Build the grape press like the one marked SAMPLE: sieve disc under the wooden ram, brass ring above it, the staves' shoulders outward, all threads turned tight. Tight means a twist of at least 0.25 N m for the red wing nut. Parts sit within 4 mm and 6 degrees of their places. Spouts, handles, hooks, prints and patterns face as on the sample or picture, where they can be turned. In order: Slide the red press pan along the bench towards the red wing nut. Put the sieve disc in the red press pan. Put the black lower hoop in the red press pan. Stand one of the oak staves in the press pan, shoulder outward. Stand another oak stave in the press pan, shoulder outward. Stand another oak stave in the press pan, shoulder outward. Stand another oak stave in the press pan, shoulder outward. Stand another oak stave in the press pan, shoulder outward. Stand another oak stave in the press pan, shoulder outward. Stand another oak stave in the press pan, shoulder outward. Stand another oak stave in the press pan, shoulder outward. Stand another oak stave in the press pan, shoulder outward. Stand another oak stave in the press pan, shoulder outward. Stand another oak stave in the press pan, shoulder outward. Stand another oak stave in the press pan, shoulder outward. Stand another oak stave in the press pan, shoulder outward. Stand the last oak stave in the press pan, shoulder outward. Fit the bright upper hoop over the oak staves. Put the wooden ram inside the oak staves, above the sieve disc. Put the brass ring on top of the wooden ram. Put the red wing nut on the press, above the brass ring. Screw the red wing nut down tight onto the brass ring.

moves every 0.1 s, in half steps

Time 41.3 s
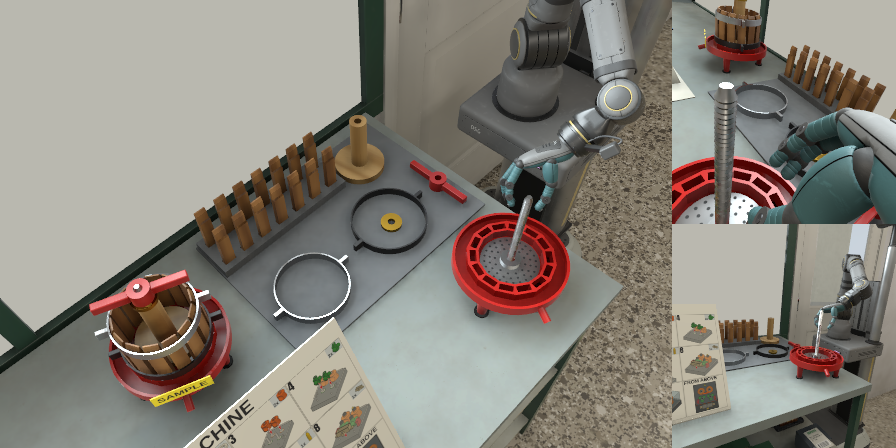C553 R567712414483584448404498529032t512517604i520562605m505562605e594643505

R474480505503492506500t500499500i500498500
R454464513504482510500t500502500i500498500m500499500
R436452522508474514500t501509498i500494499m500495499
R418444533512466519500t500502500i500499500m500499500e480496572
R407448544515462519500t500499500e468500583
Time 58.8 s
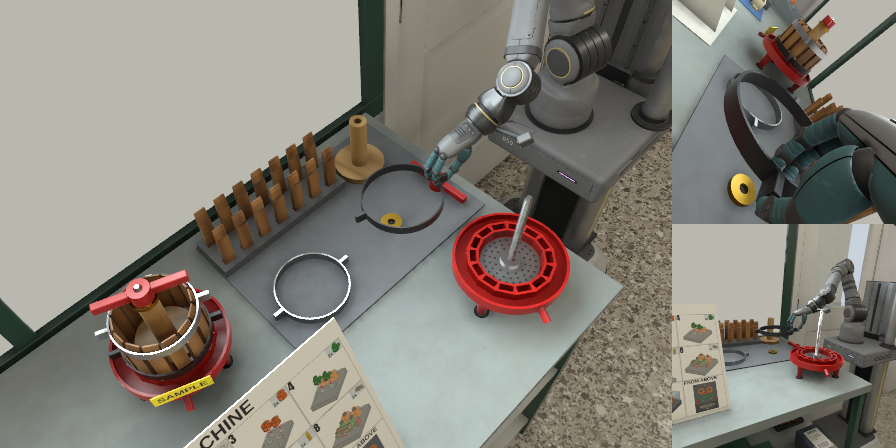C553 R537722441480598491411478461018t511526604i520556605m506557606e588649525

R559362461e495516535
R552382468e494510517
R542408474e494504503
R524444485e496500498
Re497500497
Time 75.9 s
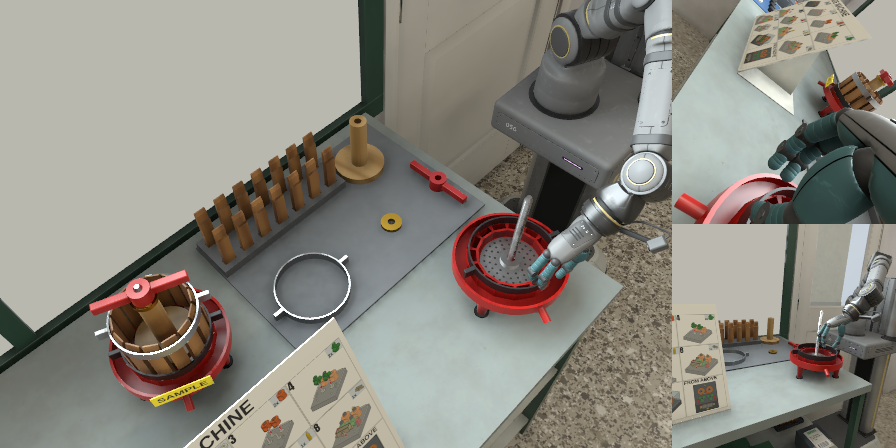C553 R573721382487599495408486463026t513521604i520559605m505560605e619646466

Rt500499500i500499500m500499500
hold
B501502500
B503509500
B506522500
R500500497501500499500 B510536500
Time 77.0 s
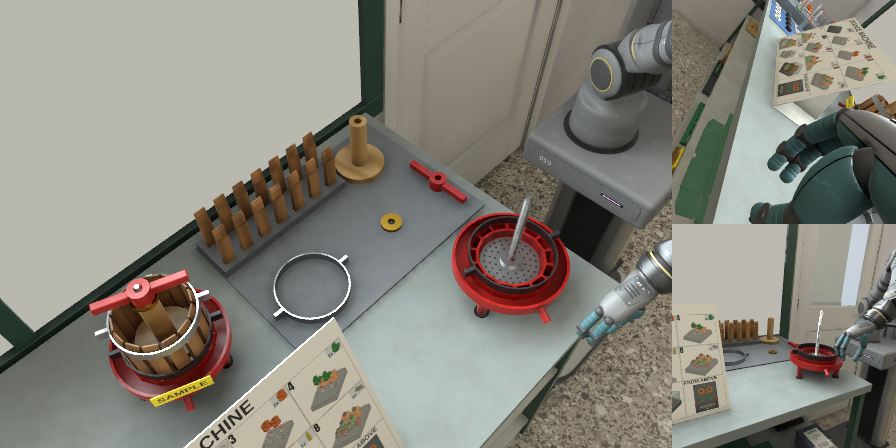C553 R588721353488599496408487462027t512520604i520559605m505559605e634646437

B518563500
B516557500
B514548500
B511536500
B507523500
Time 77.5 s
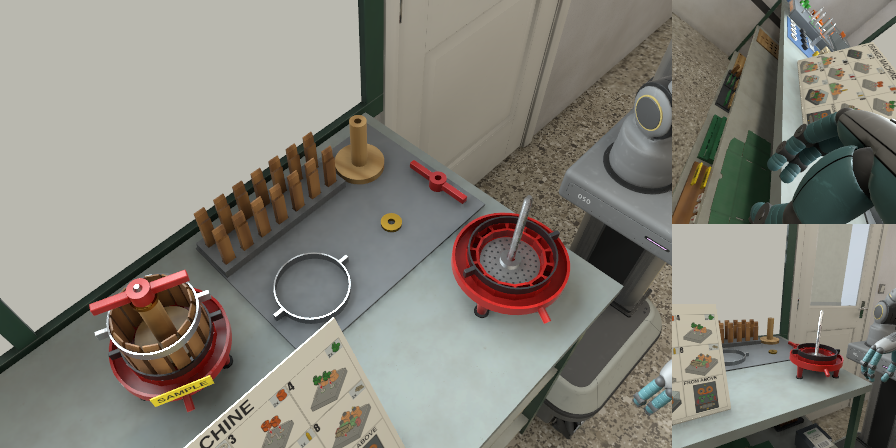C553 R601721328488599496408487463027t512520604i520559605m505559605e646645413

hold
hold
hold
hold
hold
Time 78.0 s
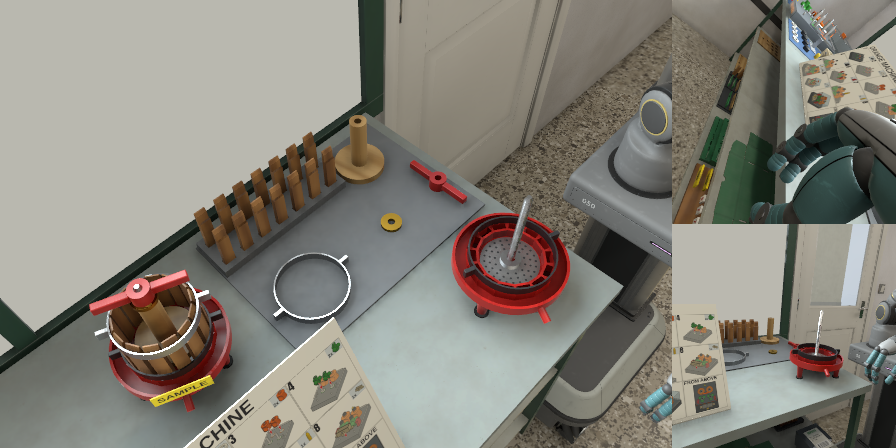C553 R601721327488599496408487463027t512520604i520559605m505559605e647646411

hold
R499498501
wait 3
R493500501
R482500504500502500500
R467502506500506500500
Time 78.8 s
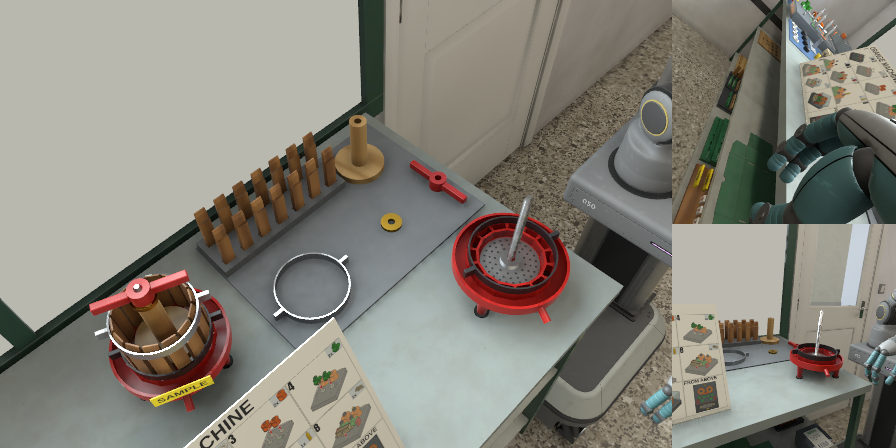C553 R601721326488599496408487463027t512520604i520559605m505559605e647646410

R449504510500510497500
R430506514500512497500e465504489
R410508519500516497500e452504490
R395510525499518496500e444506490
R379510535499522496500e438508493
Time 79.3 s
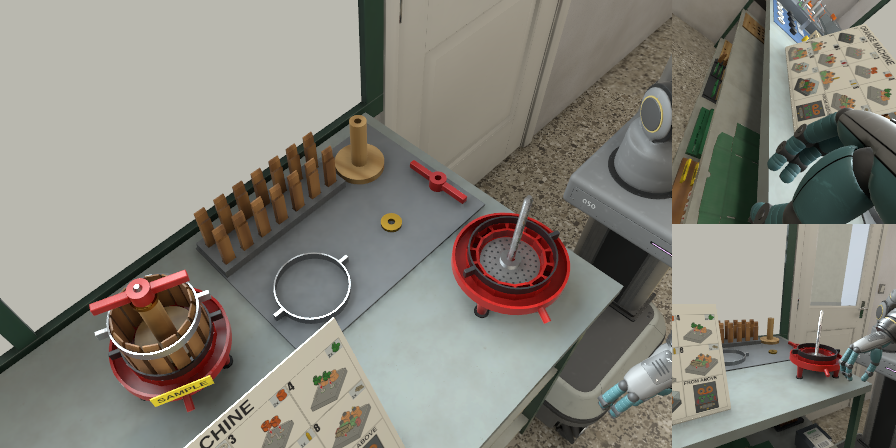C553 R586723329489599497405489472027t512520604i520559605m505559605e640647408

R366510544497524494500e431508497
R353510557496526496500e422508502
R344510571495530494500e415510509
R335510587495532494500e412510517
R330508603492534494500e407512527
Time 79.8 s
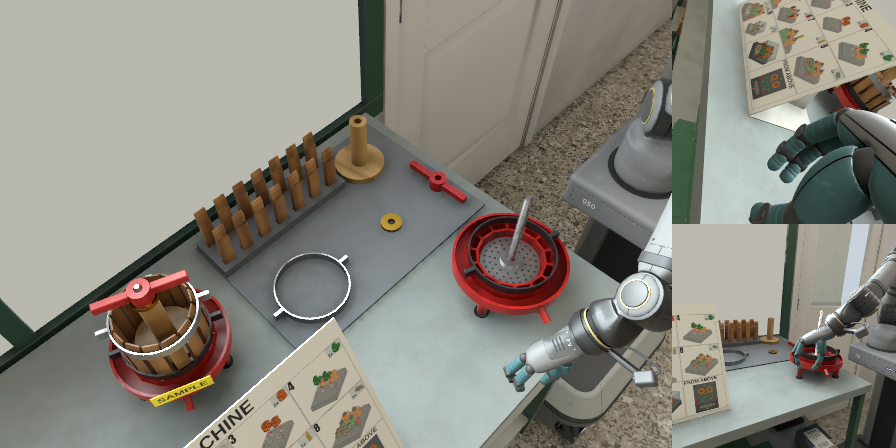C553 R555725341493600497401493492027t512520604i520559605m505559605e623649408

R327506620490536495500e407512538
R329502637490538495500e407512550
R333500652489538497500e409512561
R340496668487538498500e414510573
R350494682484540498500e423510581
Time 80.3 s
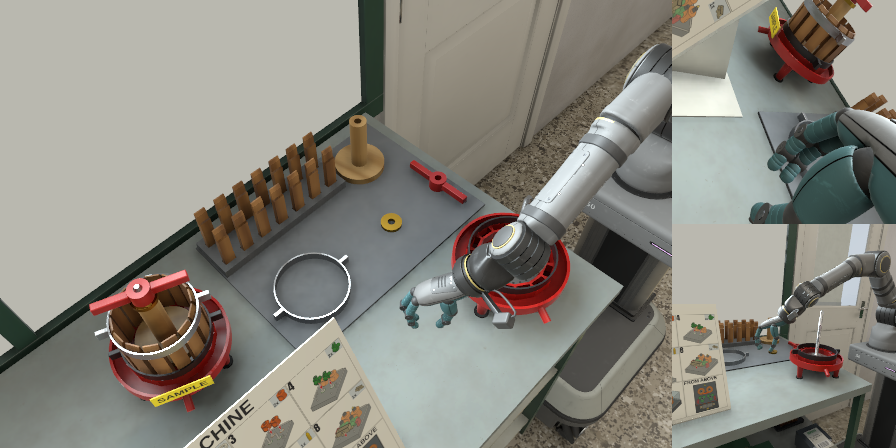C553 R518726370495599491402497520027t512520604i520559605m505559605e603651419

R361490694484540501500e431510587
R377486702484540501500e442510593
R394484705486540505500e452510595
R411482705486538505500e463510595
R426478702487536507500e475510593
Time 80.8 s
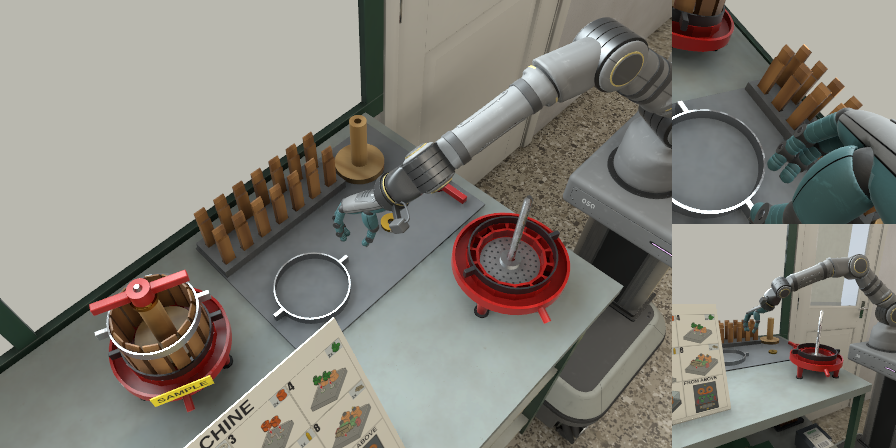C553 R492723412489598481412500548027t512520604i520559605m505559605e590654439

R441478694487534507500e482508589
R457478681490532507500e489508582
R468480665491528508500e496506575
R480480645493524507500e502506564
R488482624493520507500e504504554
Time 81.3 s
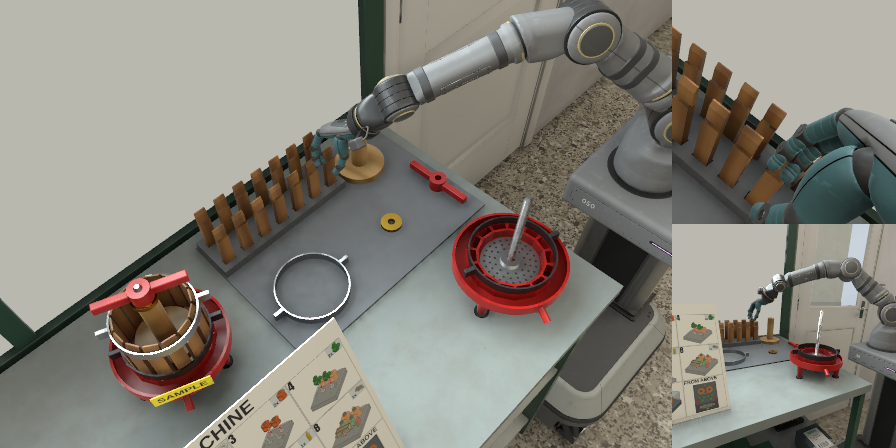C553 R481719450480595477425500566027t512520604i520559605m505559605e587655456

R494486599496516504500e506504541
R497490572498512504500e503502530
R497494544500508503500
R499496520
hold
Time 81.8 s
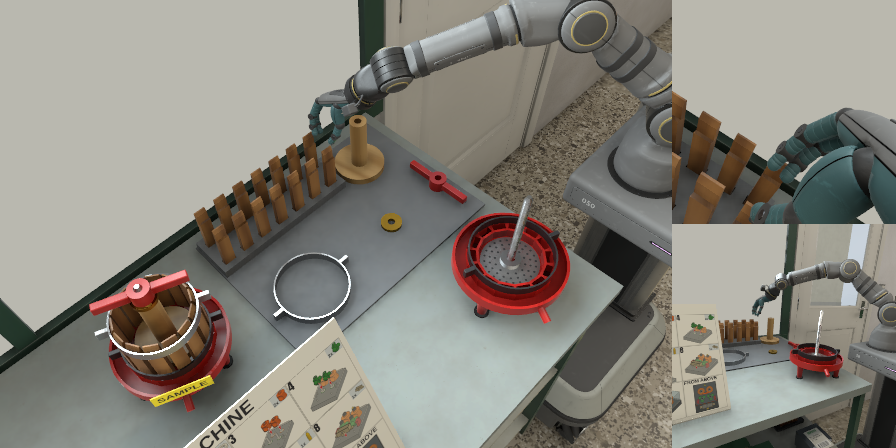C553 R480717465475594477431500573027t512520604i520559605m505559605e588656463

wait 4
R500500497
hold
hold
R501498499
hold
hold
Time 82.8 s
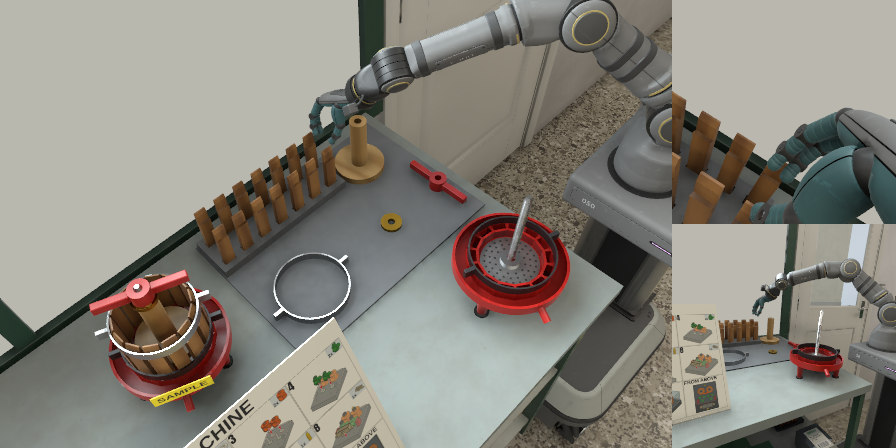C553 R480716465475594477431500573027t512520604i520559605m505559605e588656462

R501522499
R501542499
R501542499
hold
hold
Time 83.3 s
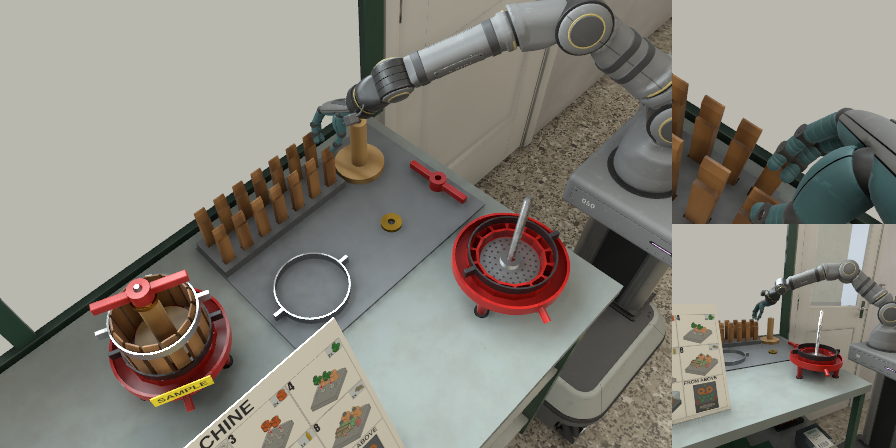C553 R481722465475594477431500573027t512520604i520559605m505559605e587657462

hold
R499514499t500502500i500498500m500498500
R499528499t500504500i500496500m500495500
R500540500i500496500
R500540500499500501500t500503500i500496500m500495500
R501528501t500503500i500496500m500495500
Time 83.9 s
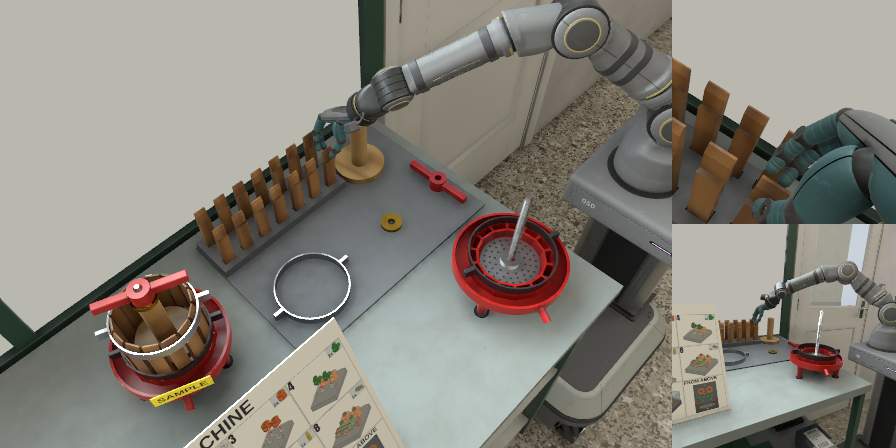C553 R480728465475594477431500573018t513523604i520554605m505554605e586658462

R500514500i500496500m500495500
Rt500503500i500495500m500495500
Rt500503500i500495500m500495500
Rt500503500i500495500m500495500
Rt500503500i500495500m500495500
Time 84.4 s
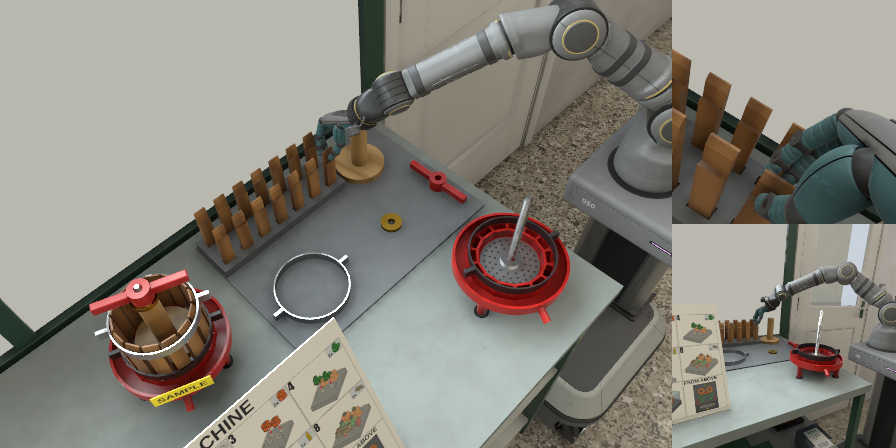C553 R480730465475594476431500573007t513527604i520548605m505546605e586659462

Rt500503500i500495500m500495500
Rt500504501i500495500m500498500
Rt500503499i499499499m500499499
R500496500t501507497i499498498m500497497
R500480500t501511496i498496497m500495497
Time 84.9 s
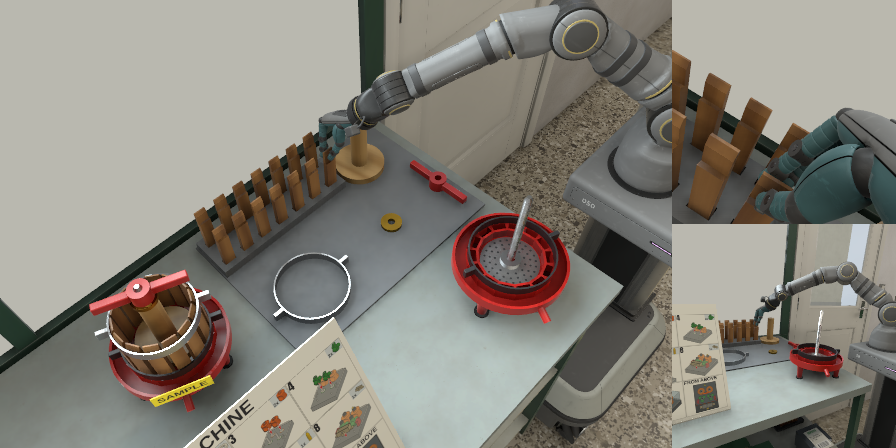C553 R480730465475594476431500573003t513528604i520544606m505544605e586659462

R501458499
R501434499t501511497i499495498m499494498
R506420495500502500500t501510497
R525418477500506500500
R551426455501510499500
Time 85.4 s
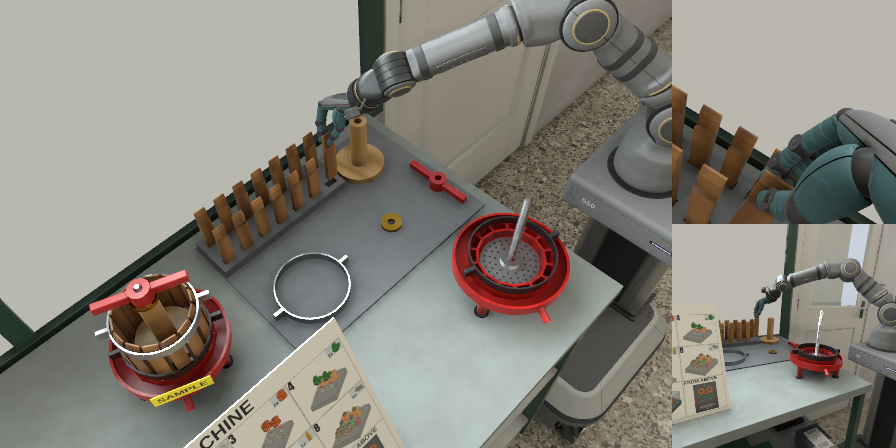C553 R482717464474594476432500574002t513530604i520544605m505544606e589654462

R581440426501516499500
R602454407500520497500
R615462394499522499500
R618468392499524499500
R619468393500524500500
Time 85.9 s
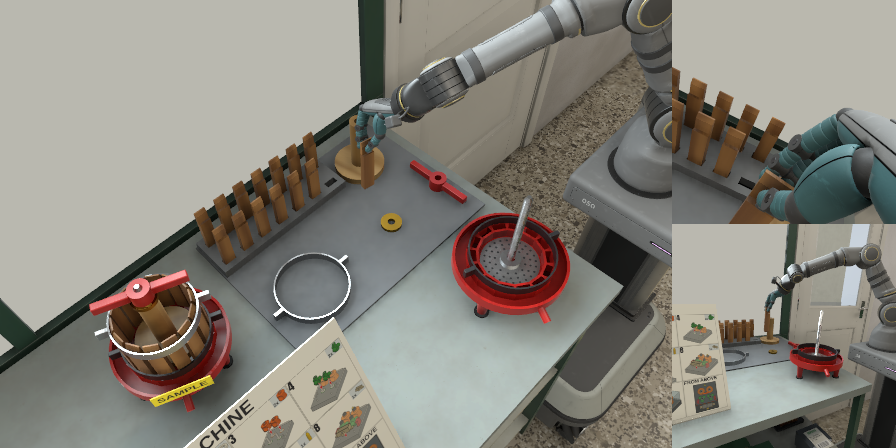C553 R502706445471594480443500582002t513530604i520544605m505543606e606640452

R618468392501524499500
R619468393500524497500
R618468392500524497500
R618468392499522499500
R618468392500520500500
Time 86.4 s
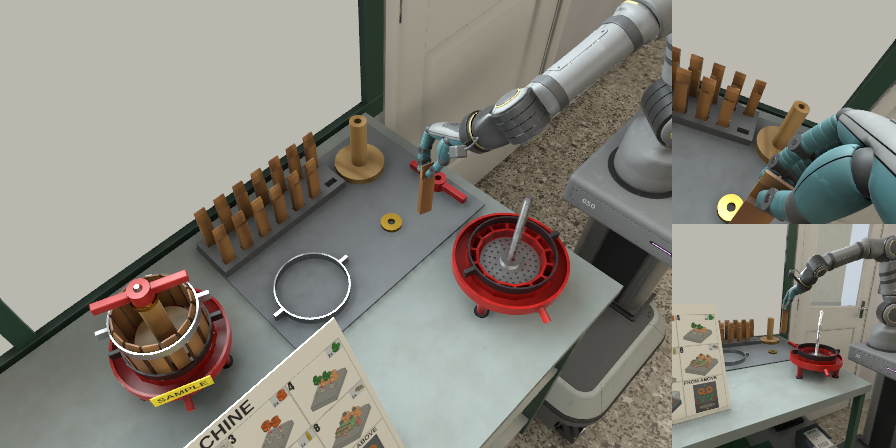C553 R528699423468594486459500591002t513530604i520544605m505543606e621634445

R618470392500520497500
R618470392500520497500
R616474390500524497500
R615480392499526499500
R608500401500526497500
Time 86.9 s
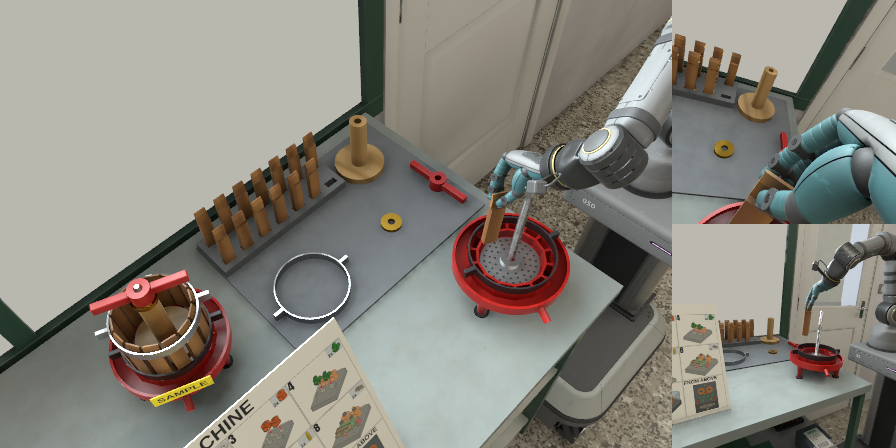C553 R554693400466594491474500596002t513530604i520544605m505543606e625633441

R592520416500522497500
R560546444501514499500
R531560468
R509550489499502499500
hold
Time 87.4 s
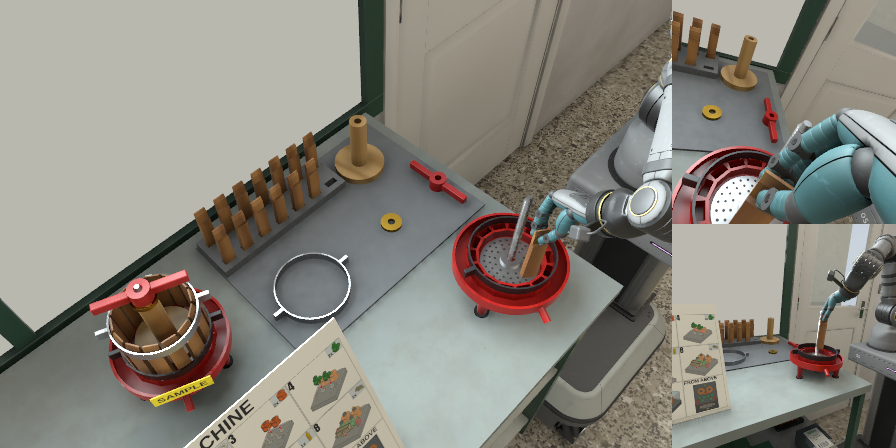C553 R567701389466594495484500599002t513530604i520544605m505543606e619636435

R500506500
hold
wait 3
R497500503
hold
hold
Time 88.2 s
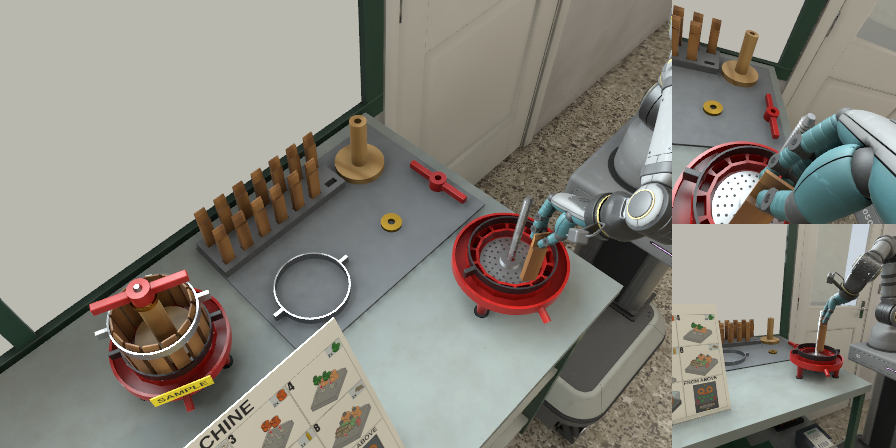C553 R567702389466594494484501599002t513530604i520544605m505543606e619636435

hold
hold
R496502501507498499500
R494504503511496497500
R494504503510496496500
R497504503
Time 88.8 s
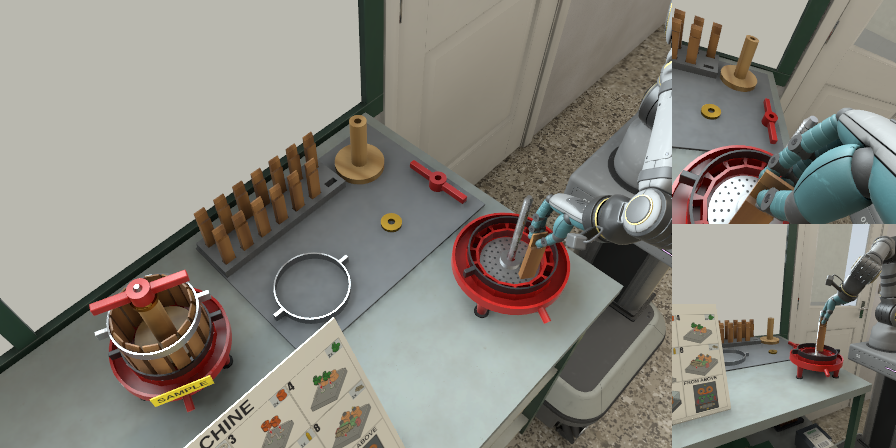C553 R566703389468595498482496598002t513530604i520544605m505543606e618637434

R499512501501498499500
R500520500
R499526499
R500526497
R499524496
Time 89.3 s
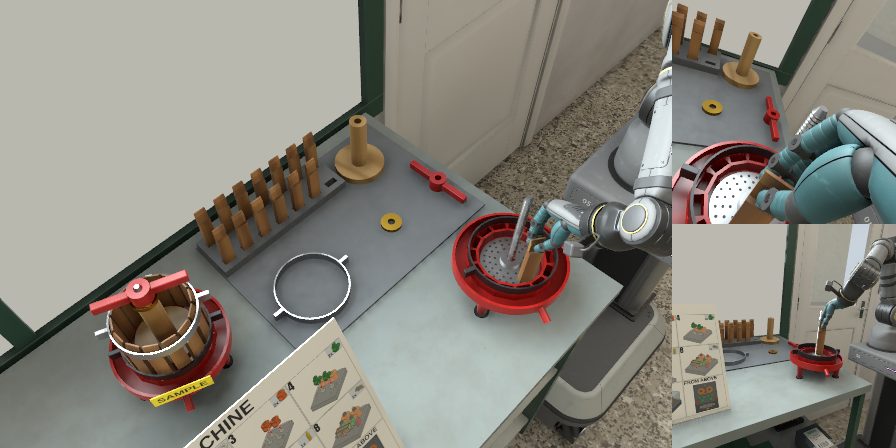C553 R566707389468595498481495598002t513530604i520544605m505543606e616637433

R500520494t500510497m500494497
R500514494
hold
hold
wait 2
R499502501499502499500
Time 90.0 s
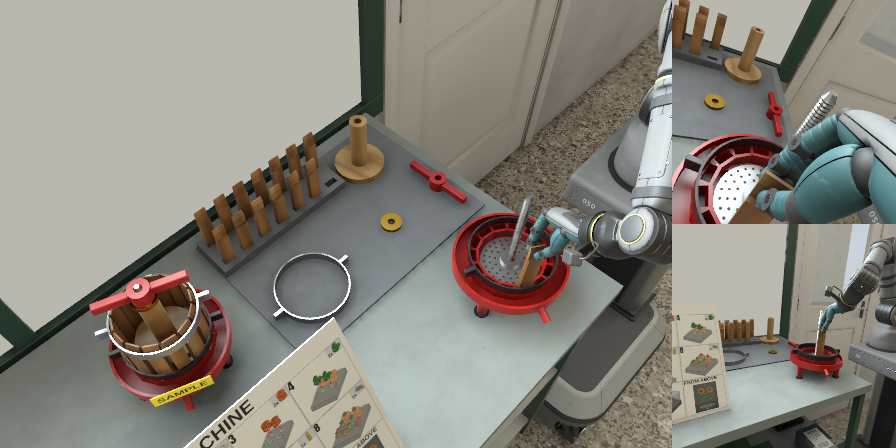C553 R566710388468595498481495598002t513529604i520544605m506543606e615638432

R497504500497504497500
R497508500
R497512500
R499514501
R499514501
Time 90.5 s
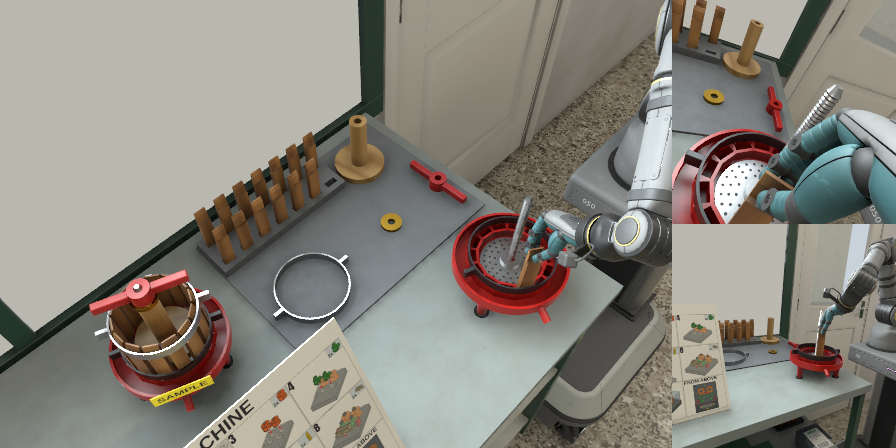C553 R566712388469595498483497598002t513529604i520544605m506543606e614639431

R499512501
R499512501i499496499
R499512501
R500512500
R500508500
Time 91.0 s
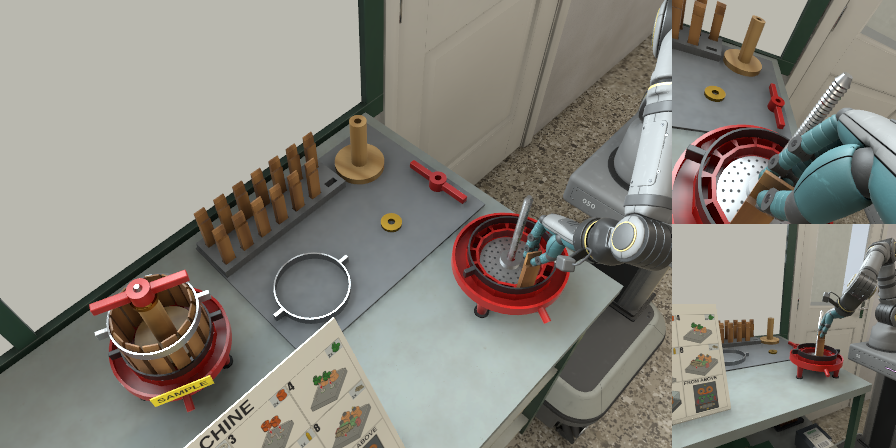C553 R566715388469595498483497598002t513529604i520544606m506543606e613639431

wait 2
R499500501
hold
Rt500508498i499497499m499495498
R499500501t500503499i500499499m500498499
R499502501t500499500i500501500m500501500
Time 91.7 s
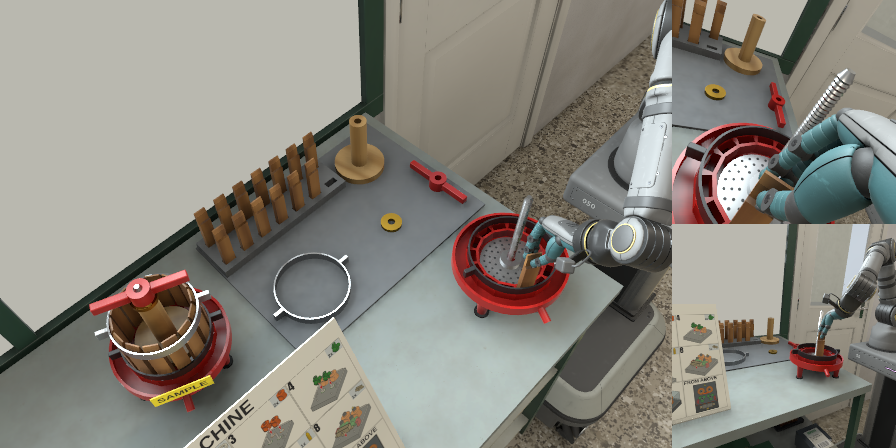C553 R566715388469595498483497598003t513529604i520544606m505544606e613639430

Rt500499500
R499502501t500498500i500502500m500502500
R499502501t500498500i500503500m500503500
R500498500t500495500i500507500m500507500
R500470500t500490500i500513500m500513500
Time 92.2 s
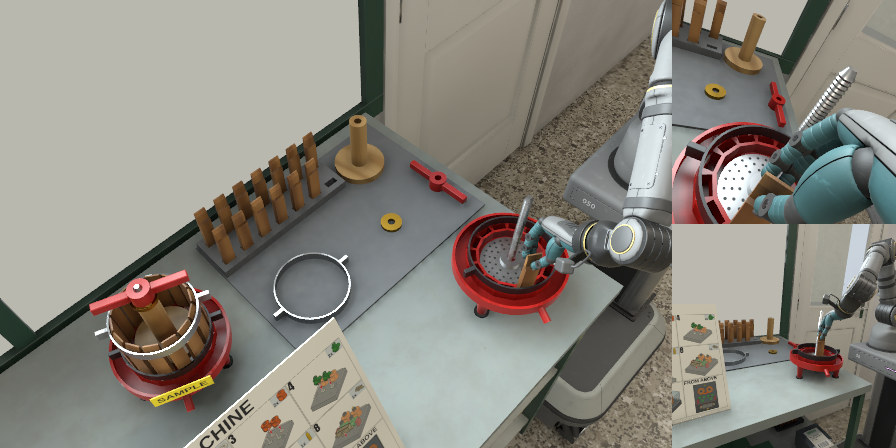C553 R566716388469595498483497598013t512524605i520550606m506550606e613640430

R493438498t500492500
R463428496499496501500t500496500
R428440494498490504500t501500500
R388468498497484508500t500501500
R365490512497478511500m500501499
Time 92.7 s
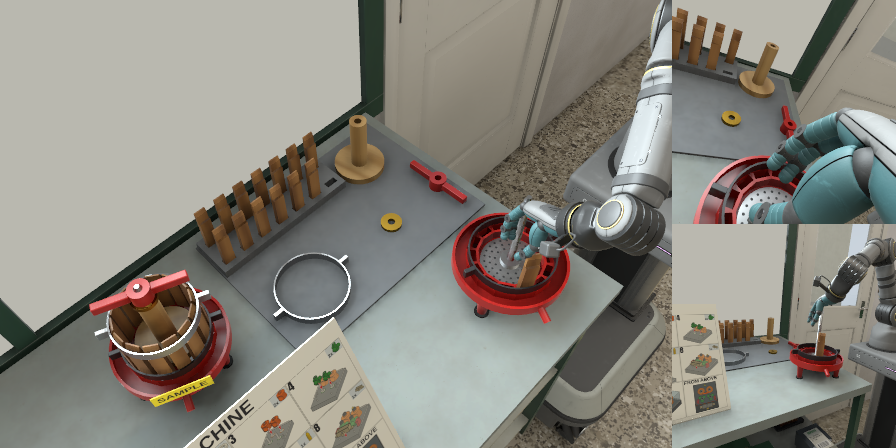C553 R554704387467594495477497597027t513519605i520559606m506559606e613639432

R356506540495476513500
R359512567495476513500
R370516590494478511500
R378518604495480510500
R386520613495480510500
